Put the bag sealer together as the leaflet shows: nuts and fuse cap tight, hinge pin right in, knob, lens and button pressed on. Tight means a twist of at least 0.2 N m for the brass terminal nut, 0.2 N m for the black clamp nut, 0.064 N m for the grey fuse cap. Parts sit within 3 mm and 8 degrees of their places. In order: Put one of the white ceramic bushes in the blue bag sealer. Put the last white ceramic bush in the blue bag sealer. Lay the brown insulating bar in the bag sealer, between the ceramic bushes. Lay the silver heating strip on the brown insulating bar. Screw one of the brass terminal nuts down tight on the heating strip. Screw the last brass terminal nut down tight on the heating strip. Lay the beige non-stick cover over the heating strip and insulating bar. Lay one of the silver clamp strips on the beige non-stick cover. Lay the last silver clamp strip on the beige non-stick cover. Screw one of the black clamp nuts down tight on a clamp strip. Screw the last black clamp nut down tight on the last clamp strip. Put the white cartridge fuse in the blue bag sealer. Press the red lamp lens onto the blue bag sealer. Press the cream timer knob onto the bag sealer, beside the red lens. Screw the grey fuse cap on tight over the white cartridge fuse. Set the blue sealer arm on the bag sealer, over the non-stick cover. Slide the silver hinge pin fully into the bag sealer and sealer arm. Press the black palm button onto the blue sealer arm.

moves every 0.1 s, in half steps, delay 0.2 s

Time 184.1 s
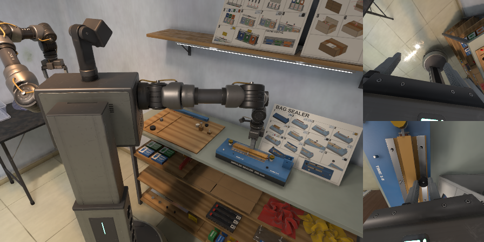C531 R600701509500600500563500578023e571602463 L313632585500600500600500504110e292553526

R498498501500612500500
R498498501501610502500
R498498501501610502500
R498498501500610500500e501510497
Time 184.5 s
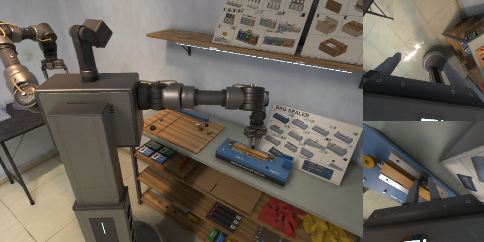C531 R600701509500600500600500497023e571604463 L313632584500600500600500504110e292553526

R500498500500610500500
R500498500500610500500
R500498500500610500500e499512498
R500498500500610500500
